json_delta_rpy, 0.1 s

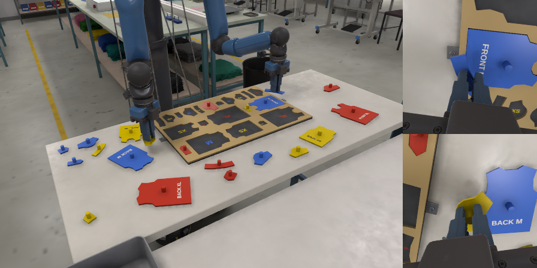R 332 -392 62, 0 -1 -100, 20 -98 1, 12. L 457 211 62, 0 0 -100, -38 -93 0, 10. Base. Camera 1100 -909 630, -60 60 -53, 73 68 -4

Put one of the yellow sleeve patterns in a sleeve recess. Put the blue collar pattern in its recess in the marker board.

{"right": {"position": {"x": -11.5, "y": 20.2, "z": -0.1}, "rotation": {"roll": 0.3, "pitch": -0.1, "yaw": 0.8}, "grip": 0.00}, "left": {"position": {"x": -11.9, "y": -4.5, "z": -0.1}, "rotation": {"roll": 0.1, "pitch": 0.0, "yaw": -3.1}, "grip": 0.00}}
